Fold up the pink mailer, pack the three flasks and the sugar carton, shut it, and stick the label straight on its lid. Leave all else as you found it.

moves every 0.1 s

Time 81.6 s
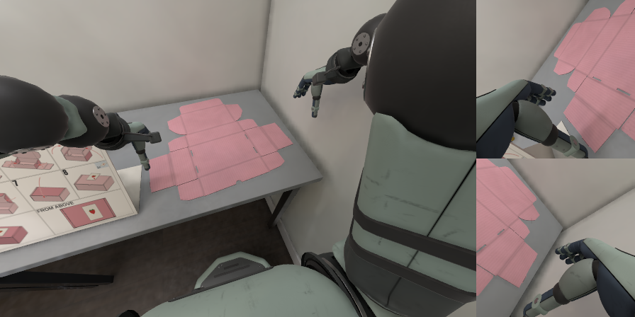C553 R549566348500600500475500597081t513490603i518589604m503590605r489590602e528507266 L442581315500600499524499403081t513510603i518411604m503411605r489410602e404519244 E485552

R500499499 L500499499
E510499
E535498
E568496
R501500499 E597495
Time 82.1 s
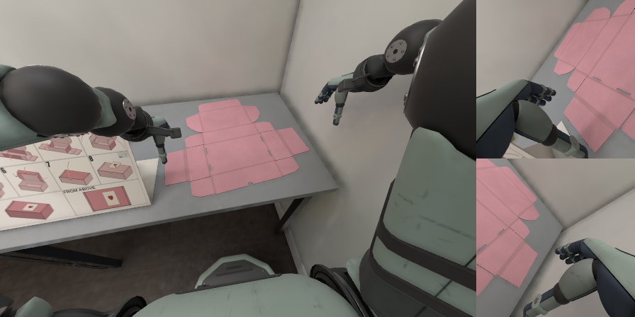C552 R568566339500600500492500600081t513490603i518589604m503590605r489590602e534507261 L457581324500600499508499400081t513510603i518411604m503411605r489410602e408519259 E495551

E612494
E607494
E583495
hold
hold
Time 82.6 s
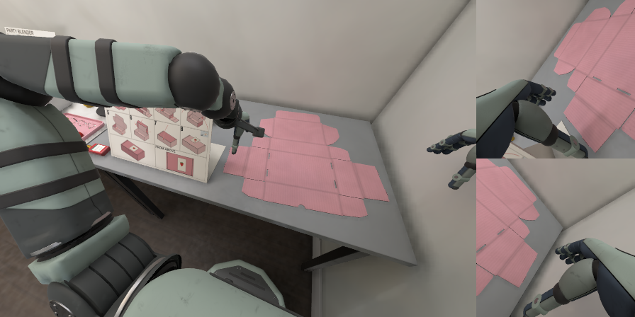C551 R610567297500600500537500593081t513490603i518589604m503590605r489590602e545508242 L503582333500600499463499407081t513510603i518411604m503411605r489410602e431520296 E521550

hold
hold
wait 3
R499498499 L500499499
R499495499e500496501 L500495499e501496501
R500489499e501489501 L500489499e501489501
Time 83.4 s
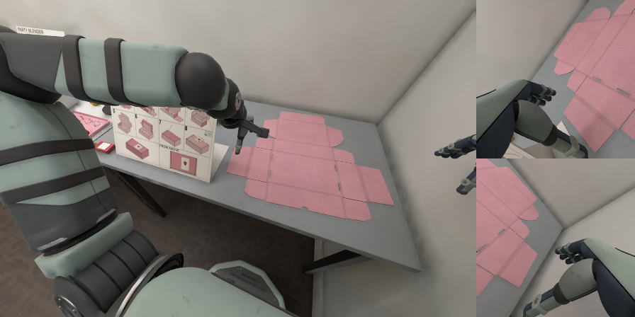C551 R610567295500600500538500592081t513490603i518589604m503590605r489590602e545508241 L505581333500600499462499408081t513510603i518411604m503411605r489410602e432520297 E522550

R500482499e501482501 L500482499e501482501
R500477499e501479501 L500477498e501479500
R500472499e501478499 L500472498e500477499
R500474498e501478499 L499474499e500478499
R499477499e501479500 L499477499e501479500
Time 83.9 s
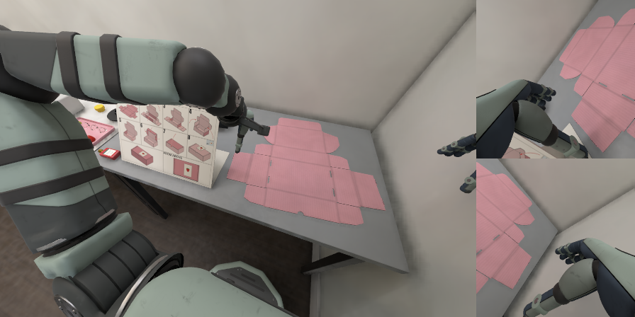C551 R611565295500600500538500592081t513490603i518589604m503590605r489590602e545507241 L505580333500600500462500408081t513510603i518411604m503411605r489410602e432520297 E522550

R500479499e501480501 L500479499e501480501
R500480499e501480502 L500480499e501480501
R500479499e501479501 L500480499e501479501
R499479499e501479501 L500479499e501479501
R500478499e501479501 L500478499e501479501
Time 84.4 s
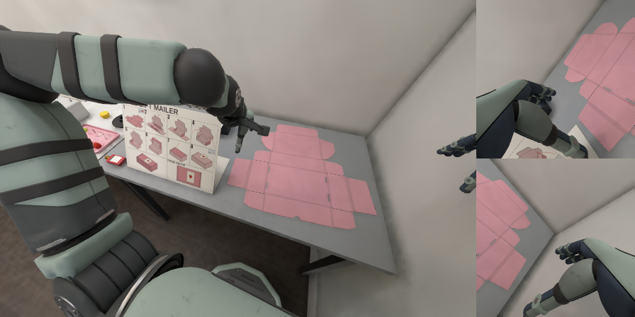C551 R610565295500600500538500592081t513490603i518589604m503590605r489590602e545507241 L505580333500600500462499408081t513510603i518411604m503411605r489410602e432520297 E522550

R500478499e501479501 L500477499e501479501
R500479499e501479501 L499479499e500479501
R499478499e501479501 L499478498e500479501
R499478499e501479501 L500478498e501479501
R500478498e501479501 L500479499e501479501
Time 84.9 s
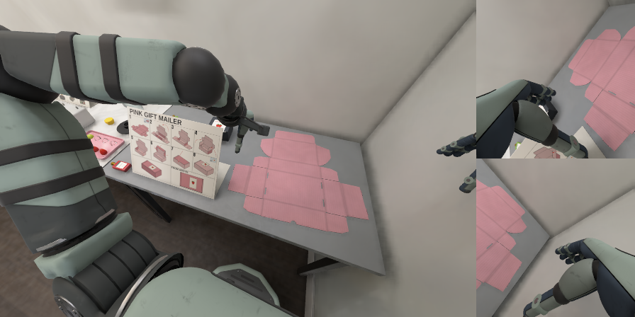C551 R610565295500600500538500592081t513490603i518589604m503590605r489590602e545507241 L505580332500600499462499408081t513510603i518411604m503411605r489410602e432520297 E522550

R500481498e501480502 L500481499e501480502
R500485499e501481504 L500485499e501482503
R500492499e501488503 L500491499e501489503
hold
hold
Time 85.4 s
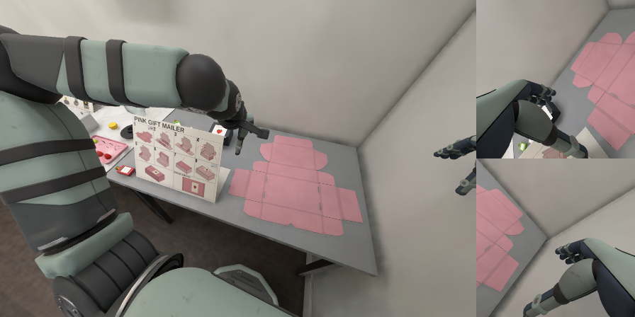C551 R611567295500600500538500593081t513490603i518589604m503590605r489590602e545508242 L505582332500600499462499408081t513510603i518411604m503410605r489410602e432520297 E522550

hold
hold
hold
R499497499 L499497499
R499492499e501493501 L500492499e501493500
R500484499e501485502 L500485499e501484501
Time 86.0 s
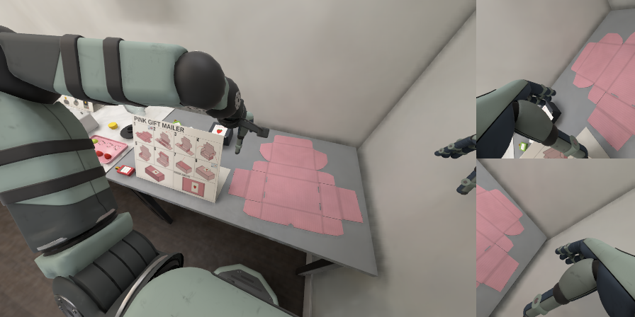C551 R610567295500600500538500592081t513490603i518589604m503590605r489590602e545507241 L505581332500600499462499408081t513510603i518411604m503411605r489410602e432519297 E522550

R500477499e501479501 L500478498e501479500
R500472498e501478499 L499473498e500477499
R500473498e501478499 L499473499e500478499
R500477499e501479501 L500477499e501479501
R499479500e501479501 L500478499e501479501
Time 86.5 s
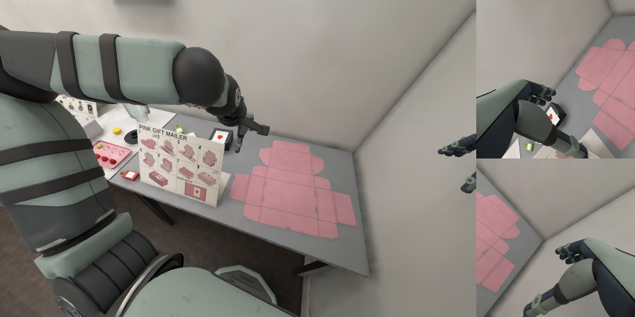C551 R611565295500600500538500592081t513490603i518589604m503590605r489590602e545507241 L505580333500600500462500408081t513510603i518411604m503411605r489410602e432520297 E522550

R500479499e501479501 L500479499e501479501
R500478498e501479501 L500478499e501479501
R500478498e501479501 L500478498e501479501
R499481499e501480502 L499481498e501480502
R499487499e501482504 L499487498e501482503
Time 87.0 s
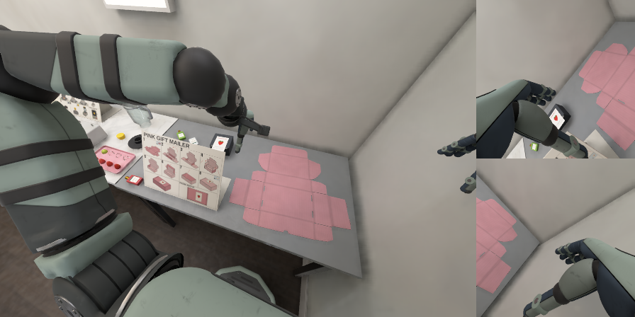C551 R610566295500600500538500592081t513490603i518589604m503590605r489590602e545507241 L505580332500600500462499408081t513510603i518411604m503411605r489410602e432520297 E522550

L500494499
hold
hold
hold
R500498498
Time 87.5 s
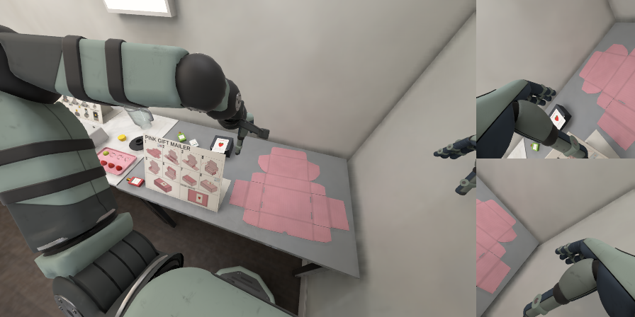C551 R610567295500600500538500593081t513490603i518589604m503590605r489590602e545508241 L505582332500600499462499408081t513510603i518411604m503411605r489410602e432520297 E522550

hold
hold
hold
hold
hold
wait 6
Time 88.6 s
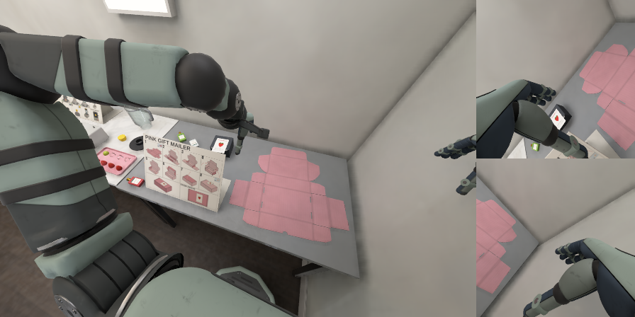C551 R611567295500600500538500592081t513490603i518589604m503590605r489590602e545508241 L505582332500600499462499408081t513510603i518411604m503411605r489410602e432520297 E522550

L481508512499501500500t500499501i500502501m500502500r500502500
L463516524498503501500t500495501i500505501m500505500r500505500
L454521530498504501500t500492501i500508501m500508500r500508500
L454521531498503501500t500490501i500510500m500510500r500510500
L455520530498503501500t500489500i500510500m500511500r500511500
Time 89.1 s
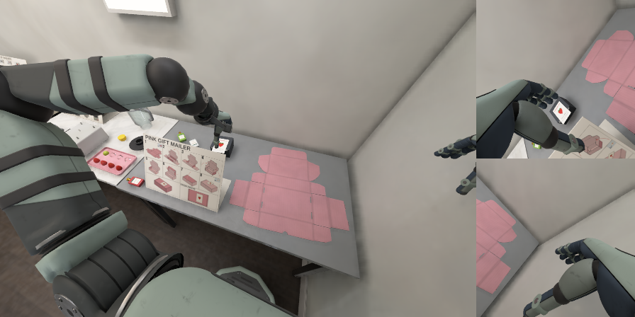C551 R611567295500600500538500593081t513490603i518589604m503590605r489590602e546508241 L486591346498600496457496410068t513501605i518421605m503420605r490420602e418531299 E522550

L457519529498503501500t500489500i500510500m500512500r500511500e471531503
L457520529498503502500t500489500i500510500m500512500r500511500
L457520529498504502500t500489500i500511500m500511500r500511500
L457520529498504501500t500489500i500505500m500502500r500505500
L457520529498503501500t500501500i500501500m500501500r500501500
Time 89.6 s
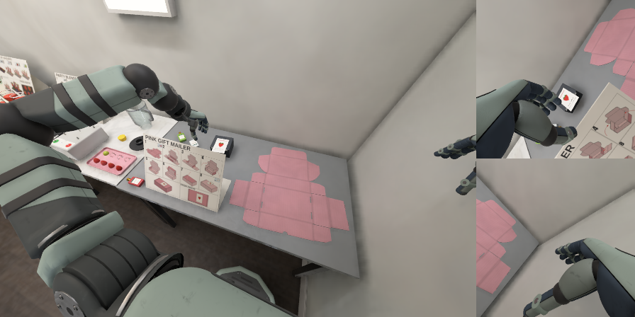C551 R611567295500600500538500592081t513490603i518589604m503590605r489590602e545508241 L463602362496600492452491413039t513485605i518435605m503433605r490434602e404545300 E522550

L457520530498503502500t500501500i500501500m500502500r500502500
L457519530498504502500t500497500i500503500m500502500
L457519529499503501500t501480496i500511498m500505499r500503500
L460518526499503501500t500499500i500501500m500501500r500501500
L475511516t500503500i500499500m500501500r500501500
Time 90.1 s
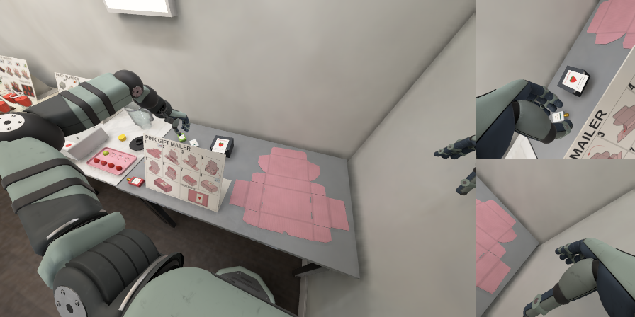C551 R611567295500600500538500592081t513490603i518589604m503590605r489590602e546508241 L441612378493599488447486416028t513478604i518440605m504437605r490436602e403551301 E522550

hold
hold
hold
hold
hold
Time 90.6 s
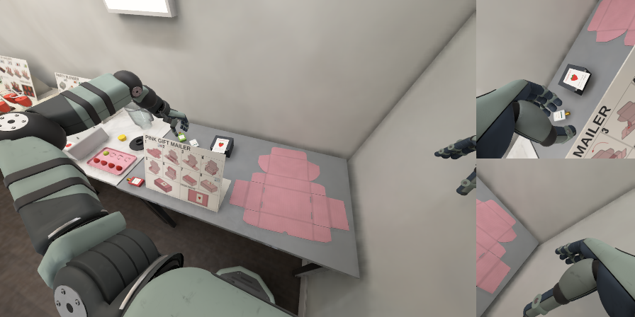C551 R611567295500600500538500592081t513490603i518589604m503590605r489590602e545508241 L440612378493599489447487416035t513484604i518437605m503436605r490436602e404551302 E522550

hold
L501499498
L502498497
hold
hold
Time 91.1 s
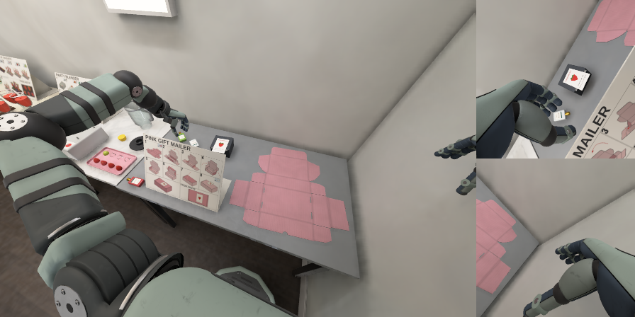C551 R611567295500600500538500592081t513490603i518589604m503590605r489590602e546508241 L440612378493599489447487416035t513485604i518437605m503436605r490436602e404551302 E522550

hold
L500511496495500503500t500497500i500503500m500503500r500504500
L499523493491500506500i500501500m500501500
L498526492490500507500t501488498i500506499m500503499
L498523490491500506500t500499500i500502500m500502500
